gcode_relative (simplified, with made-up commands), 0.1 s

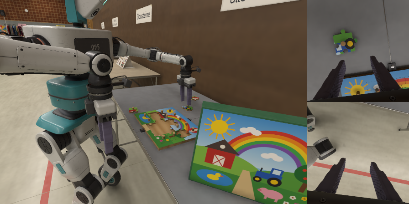R 354 -223 128, 0 0 -100, 79 -62 0, 58. L 505 374 79, 10 10 -99, 73 -68 0, 58. Base. Camera 639 -542 458, -33 85 -40, 92 38 4

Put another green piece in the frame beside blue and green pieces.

T2 G91 G1 X-0.6 Y11.1 Z-1.9 A-1.2 B1.1 C5.8 S58.3
